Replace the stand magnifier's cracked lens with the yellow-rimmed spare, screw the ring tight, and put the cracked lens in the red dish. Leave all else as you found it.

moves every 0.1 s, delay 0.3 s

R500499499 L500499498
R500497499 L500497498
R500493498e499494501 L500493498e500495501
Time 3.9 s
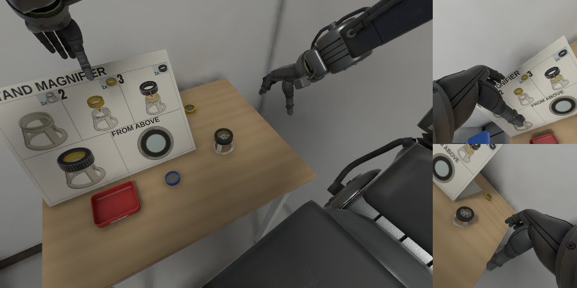C551 R537588359500600500442500582081t513490603i518589604m503590605r489590602l476588586e573489295 L435553343500600500558500418081t513510603i518411604m503410605r489410602l476412586e419503253 E465551

R500486498e500488501 L499486498e500488501
R500479498e500480502 L499479498e500480501
R500472498e498474501 L500472498e501475501
R500467499e497470499 L500467499e501472501
R499465499e498470498 L500466499e501472501
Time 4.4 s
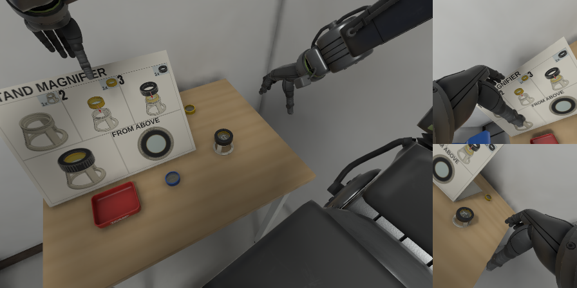C551 R537587358500600500442500582081t513490603i518589604m503590605r489590602l476588586e573488295 L436552343500600500558500418081t513510603i518411604m503410605r489410602l476412586e419503253 E465551

R499467499e500471499 L500468498e501472501
R500469498e500472500 L500470498e500473501
R500470498e500472501 L500470498e500472501
R500470498e500472502 L499470498e500472501
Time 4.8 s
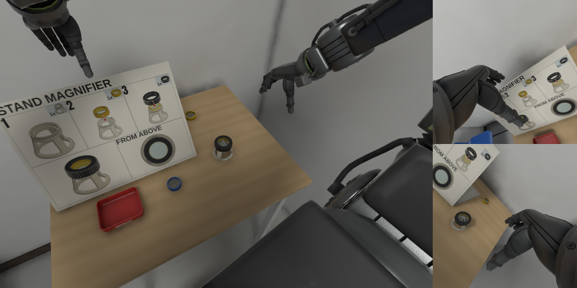C551 R537586359500600500442500582081t513490603i518589604m503590605r489590602l476588586e573487294 L435551343500600500558500418081t513510603i518411604m503410605r489410602l476412586e419502253 E465551

R500470499e499472502 L499470498e500472501
R500471499e499472502 L499471498e500472501
R500471499e499472502 L500472498e501472501
R500472498e499472503 L500472499e501473501
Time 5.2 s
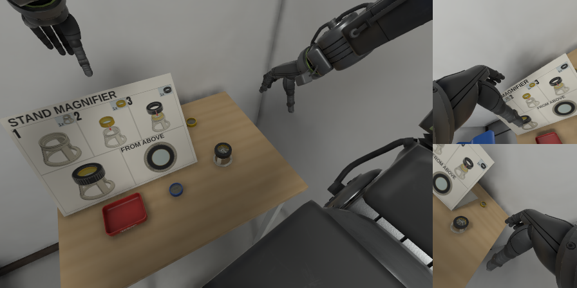C551 R537586358500600500442500582081t513490603i518589604m503590605r489590602l476588586e573487294 L435551343500600500558500418081t513510603i518411604m503410605r489410602l476412586e419501253 E465551

R500472498e499472503 L500472499e501472501
R500471498e499472502 L500471498e500472501
R499471498e499472502 L500471498e500472501
R499472498e499472503 L500472498e500473501
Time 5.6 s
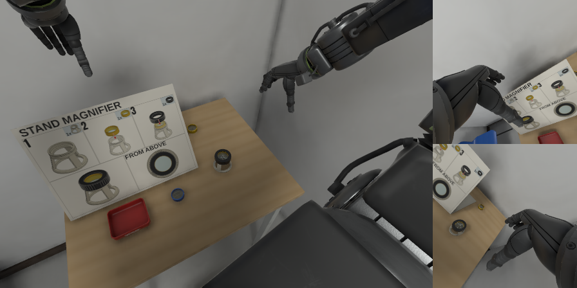C551 R537586359500600500442500582081t513490603i518589604m503590605r489590602l476588586e573488294 L435551343500600500558500418081t513510603i518411604m503410605r489410602l476412586e419502253 E465551

R499476498e501475505 L499476498e499474502
R500482499e503481506 L499482498e499479502
hold
hold
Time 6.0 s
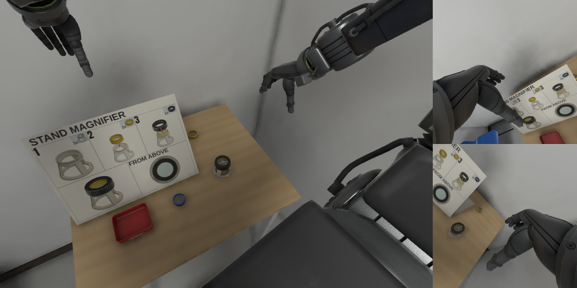C551 R537586358500600500442500582081t513490603i518589604m503590605r489590602l476588586e573488294 L436551343500600500558500418081t513510603i518411604m503410605r489410602l476412586e419503253 E465551

hold
hold
hold
hold
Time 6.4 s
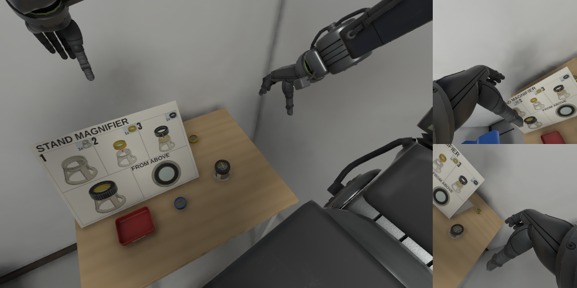C551 R537588359500600500442500582081t513490603i518589604m503590605r489590602l476588586e574489296 L435553343500600500558500418081t513510603i518411604m503410605r489410602l476412586e419503253 E465551

Li501500500r500509501l500502501
Lm501500500r500536496l502520506
Li502500500m502500500r502553473l505545497
Lr502542457l506551473
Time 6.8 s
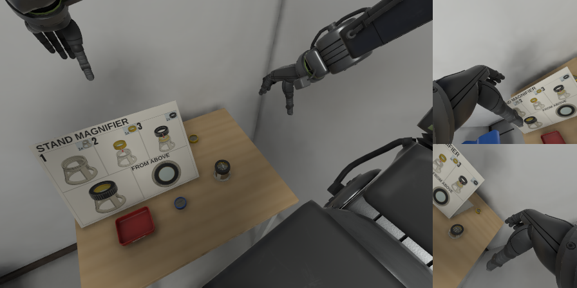C551 R537588359500600500442500582081t513490603i518589604m503590605r489590602l476588586e574489295 L435553343500600500558500418081t513510603i518411604m503410605r489410602l476412586e419503253 E465551

Lr502518463l503530461
L500499498l502509470
Ll500500489
Lr500500496l501500496
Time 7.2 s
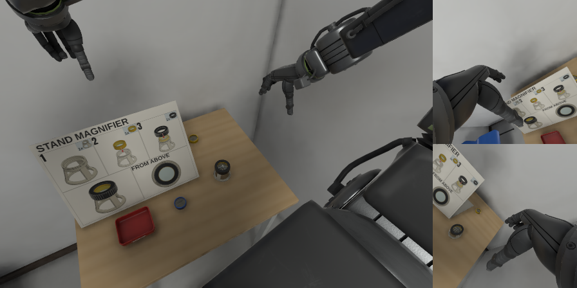C551 R537588359500600500442500582081t513490603i518589604m503590605r489590602l476588586e574489295 L435553343500600500558500418081t513510603i520411604m505410605r491466568l482466572e419503253 E465551

Rm500499500 Lr500499497l500499498
Ri498500500m500484499r500491501l500498501 Lr500500498l500500499
Ri496500500m500463488r500464495l502480506 Ll500500499
Ri496500500m501454468r502447472l505455497
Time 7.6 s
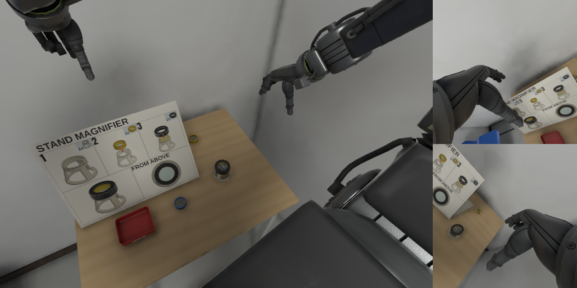C551 R537588359500600500442500582081t513490603i518589604m503590605r489590602l476588586e574489295 L435553343500600500558500418081t513511603i520411604m505410605r491467557l482468551e419503253 E465551

Rm502466464r502458456l506449473
Rm501486475r502482464l503470461
Rl501491470
Rm500499494l500500489
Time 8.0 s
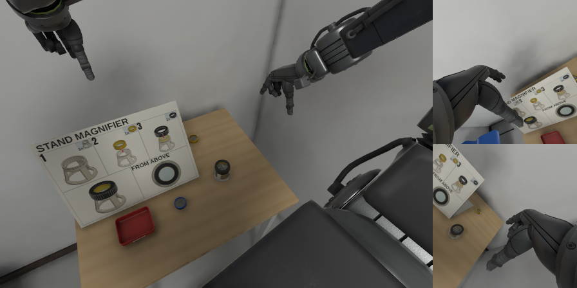C551 R537588359500600500442500582064t513490603i514589604m504544583r490541585l480552588e574489295 L435553343500600500558500418081t513511603i520411604m505410605r492467556l482467550e419503253 E465551

Ri499499500r500501496l501500496 Li500501500
Rt500506501i499494501 L503503495500504500500t500495501i500508501m500505500
Rt500511501i500489501 L508510490500511500500
Rt500513501i500490500 L513516486500518500500t500496501m500505500
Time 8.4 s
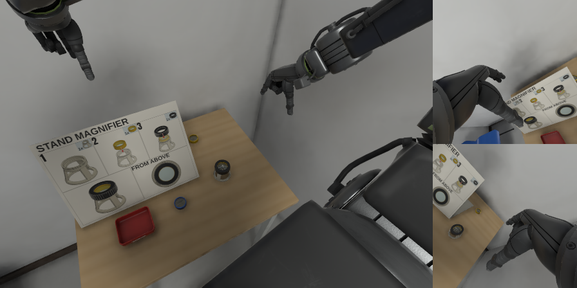C551 R537588359500600500442500582060t513489603i513587605m505536564r492533558l482532552e574489295 L435553343500600500558500418081t513511603i520412604m505410605r492467556l482467550e419503253 E465551

Rt500512500 L516520483500523500500t500498500m500501500
Rt500512500i500493499 L517522482500525500500t500488502i500505501m500505501r500499499l500500499
Rt500512500i500490500 L518522481500525499500t500497500i500499500m500503500r500499500l501500500e481508491
Rt500511500i500489500 L519522481500525499500t500492501i500504500m500505500r500500499
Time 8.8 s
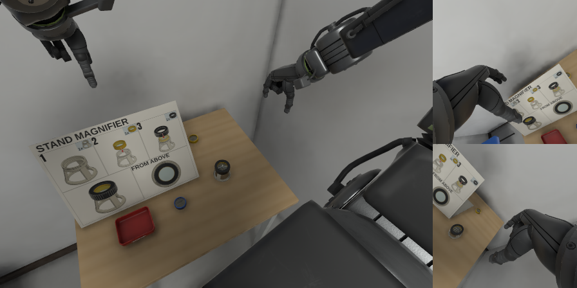C551 R537588359500600500442500582039t513503605i513574606m505536563r492534556l482532551e573489295 L439557340499600500545500411075t513505604i520419605m505416605r492467556l482467550e415504251 E465551

R500499498t500510500i500488500 L519523481500525499500t500484500i500508500m500508499r500500498l500500498
Rt500508500i500494500 L519523481500526499500t500503499i500498500m500499500r500500501l500500501
Rt500502500i500494500 L518523481500526499500t500509499r500500501l500500501
Rt500503500 L518523481500526499500
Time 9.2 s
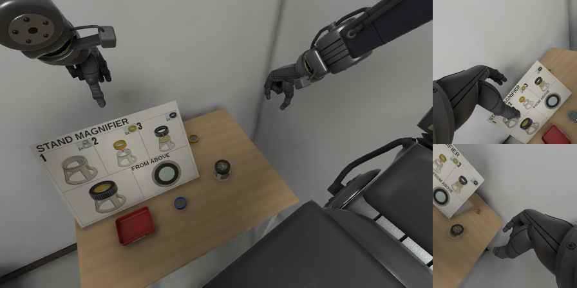C551 R537588359500600500442500582021t513516605i513563606m505536563r492534556l482532551e574489295 L444563335500600500522500402063t513497605i520423606m505421605r492466555l483467550e410506249 E465551

Rt500505499i500493499m500500499l500500499 L518522482500526500500
Rt501515496i502485495m500500498r500500498l500500498 L519522482500526500500e488517500
Rt500501500i500501500m500501500r500499500l500501500 L519523481500525500500e489517501
Ri499506501r500500501l500500501 L518523481500525499500e489518501
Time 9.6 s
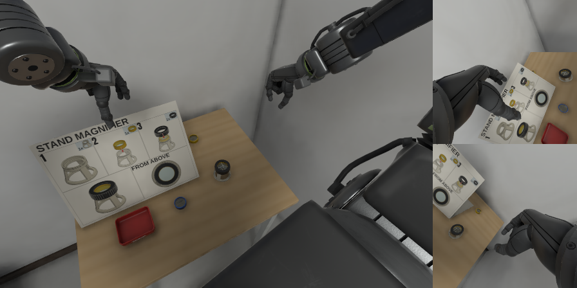C551 R537588359500600500442500582012t513521605i513556606m505536563r492534556l482532550e574489295 L450571330500600500493500400070t513502605i520419606m505419605r492466555l482467550e404510247 E465551

Rm500500501r500500501l500500501 L518523481500525499500
L518523481500526499500
L518523482500526499500
L519523482500526500500
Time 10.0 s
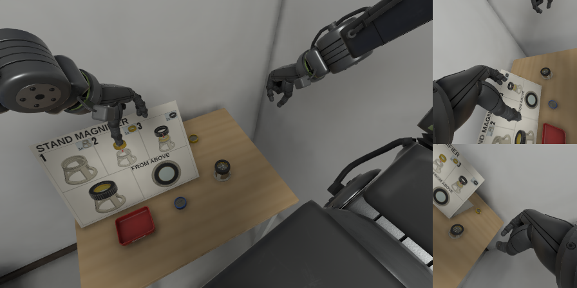C551 R537588359500600500442500582009t513524604i513555605m505537563r492534556l482533550e573489295 L457579324500600500463500407071t513503605i520419606m505419605r492466555l482467550e400517247 E465551

L519522482500525500500
L519523481500525500500
L518523481500525499500
L518522481500525499500e498527509
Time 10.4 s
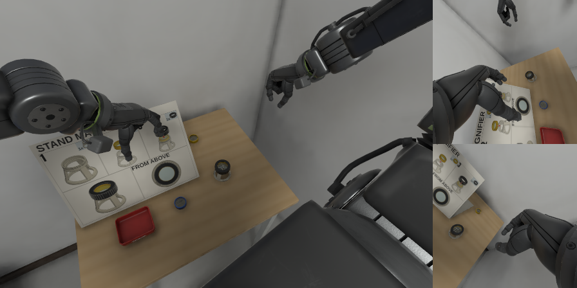C551 R537588359500600500442500582010t513524604i513555605m505536563r492534556l482533550e574489295 L462585319500600500441500419071t513503605i520419606m505419605r492466555l482467550e397523248 E465551

L517521482500524499500e500524509
L513516486500519500500e501519508
L508510491
hold
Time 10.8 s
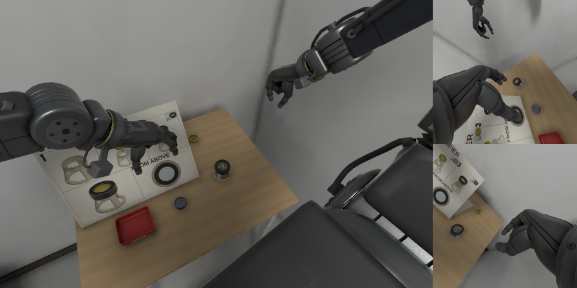C551 R537588359500600500442500582010t513524604i513555605m505536563r492534556l482533550e574489295 L468593314500600500421500439071t513503605i520419606m505419605r492466555l482467550e396531251 E465551

hold
hold
L500499498
hold
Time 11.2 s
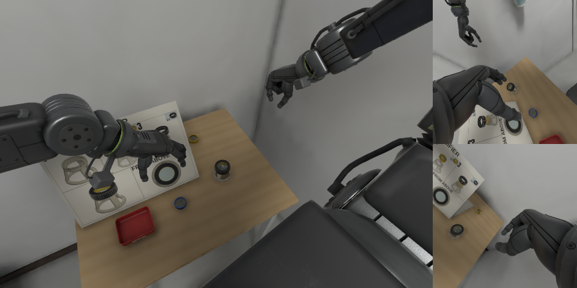C551 R537588359500600500442500582010t513524604i513555605m505536563r492534556l482533550e574489295 L471596311500600500414500449071t513503605i520419606m505419605r492466555l482467550e396536253 E465551

B500500502
B503500512
B508499529
B513499546
B516499557
B518499560
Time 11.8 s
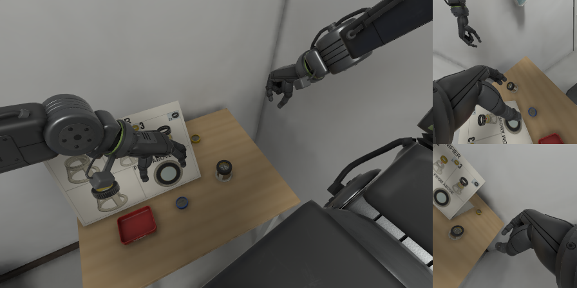C551 R537588359500600500442500582010t513524604i513555605m505536563r492534556l482533550e574489295 L470596312500600500414500449071t513503605i520419606m505419605r492466555l482467550e396536254 E465551

B516499555
B512499543
B507499526
hold
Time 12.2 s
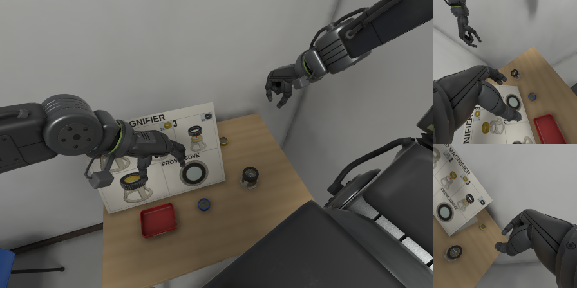C551 R537588359500600500442500582010t513524604i513555605m505536563r492534556l482533550e576489293 L470597311500600500414500449071t513503605i520419606m505419605r492466555l482467550e397536254 E465551

hold
hold
hold
hold
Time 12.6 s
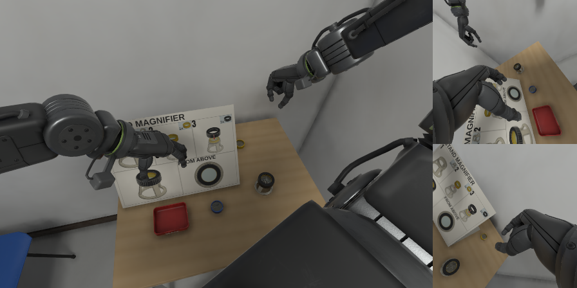C551 R538588358500600500442500582010t513524604i513555605m505536563r492534556l482533550e574489295 L471596311500600500414500449071t513503605i520419606m505419605r492466555l482467550e396536252 E465551

hold
hold
hold
hold
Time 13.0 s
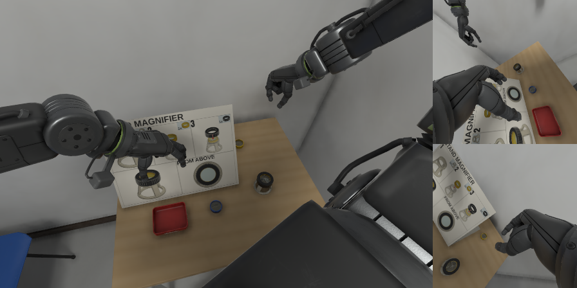C551 R537588359500600500442500582010t513524604i513555605m505536563r492534556l482533550e574489295 L471596311500600500414500449071t513503605i520419606m505419605r492466555l482467550e396536253 E465551

R499501498
R496505498499499501500
R492511496498498502500
R489517494497496504500
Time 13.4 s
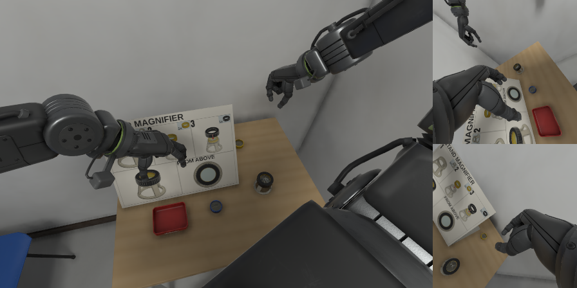C551 R537588359500600500442500582010t513524604i513555605m505536563r492534556l482533550e574489296 L471596311500600500414500449071t513503605i520419606m505419605r492466555l482467550e396536253 E465551

R485524492496495505500
R480530489495494507500
R475536486494493509500
R470540482494492510500
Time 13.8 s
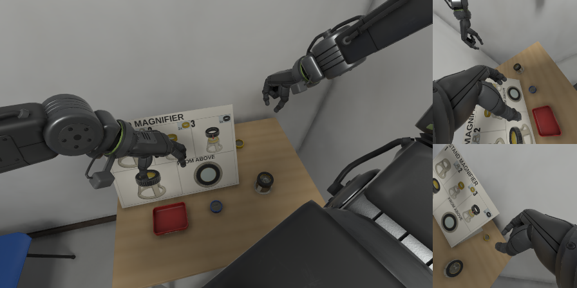C551 R535592358498600497440501580010t513524604i513555605m505536563r492534556l482533550e576491298 L471596311500600500414500449071t513503605i520419606m505419605r492466555l482467550e396536253 E465551

R466542479494492512500
R462543475494493514500
R459543473494494516500
R457542470494495518500
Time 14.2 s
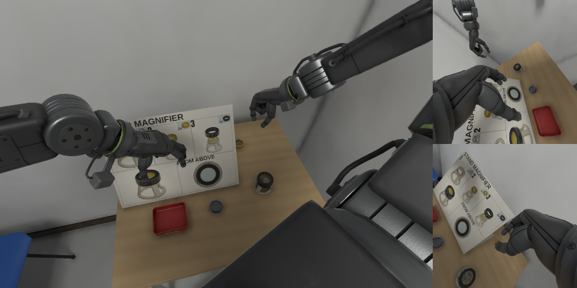C551 R527604353489599490434500575010t513523604i513555605m505536563r492534556l482533550e582502306 L471596311500600500414500449071t513503605i520419606m505419605r492466555l482467550e396536253 E465551

R455539468494497519500
R454536467494499520500
R455531468494502520500
R457528469494505520500
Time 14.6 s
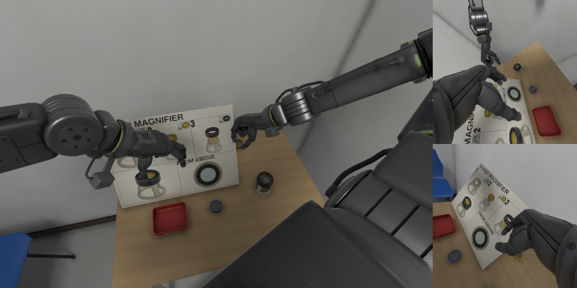C551 R511619344471594481429492570010t513523604i513555605m505536563r492534556l482533550e594532315 L471596311500600500414500449071t513503605i520419606m505419605r492466555l482467550e396536252 E465551

R460523471495508520500
R463520473495511519500
R468518476494514517500e493596444
R473517480494516515500e486589435
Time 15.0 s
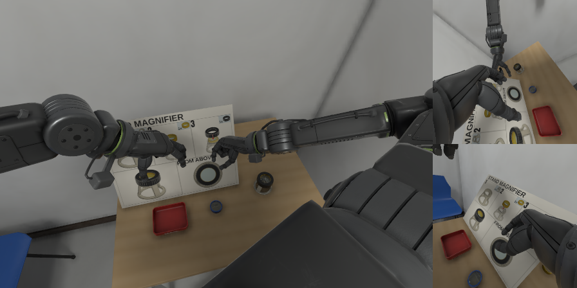C551 R499627335454586477433484573010t513523604i513555605m505536563r492534556l482533550e599557313 L471596311500600500414500449071t513503605i520419606m505419605r492466555l482467550e396536252 E465551

R479517483493518513500e480581428
R484517486493519510500e474570424
R489517487492519508500e469559422
R494517488491519506500e465548423
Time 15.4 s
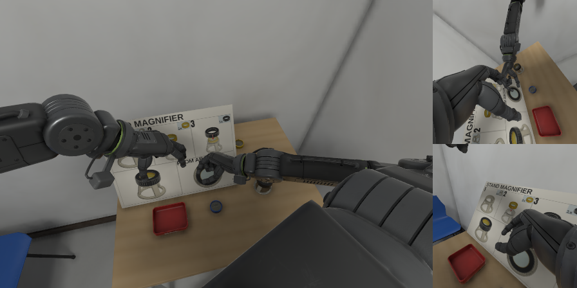C551 R487634328434573480451478584010t513523604i513555605m505536563r492534556l482533550e597594292 L471596311500600500414500449071t513503605i520419606m505419605r492466555l482467550e396536253 E465551

R498518488490519505500e463538425
R501519488490518503500e462529429
R502519488491517502500e462521435
R504518488491515500500e463515442
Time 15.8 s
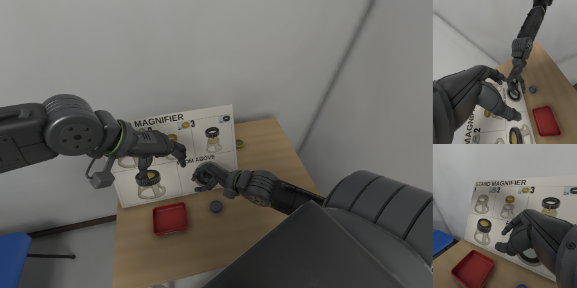C551 R484639325426566487468482593010t513523604i513555605m505536563r492534556l482533550e590608274 L471597312500600500414500449071t513503605i520419606m505419605r492466555l482467550e396536253 E465551

R504516489492513500500e466509450
R505514489492511499500e470505458
R504512490494509499500e474503467
R503509492495507499500e480501475
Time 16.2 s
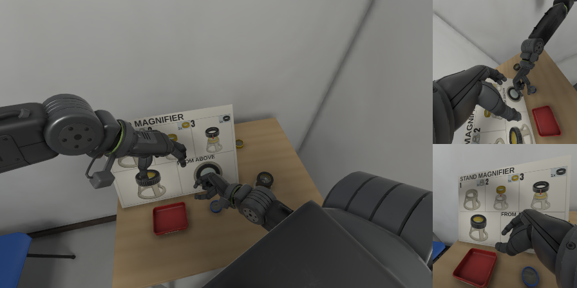C551 R485645322423563495488493599010t513523604i513555605m505536563r492534556l482533550e576616249 L471596312500600500414500449071t513503605i520419606m505419605r492466555l482467550e396536253 E465551

R502506494497505500500e486501483
R501503497498503500500e492500491
R501501498e496500496
Re498500499
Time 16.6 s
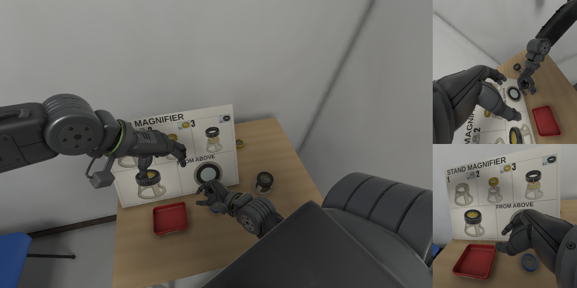C551 R486648320423564498496499600010t513523604i513555605m505536563r492534556l482533550e570617241 L471596312500600500414500449071t513503605i520419606m505419605r492466555l482467550e396536253 E465551

hold
hold
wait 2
R500499498
hold
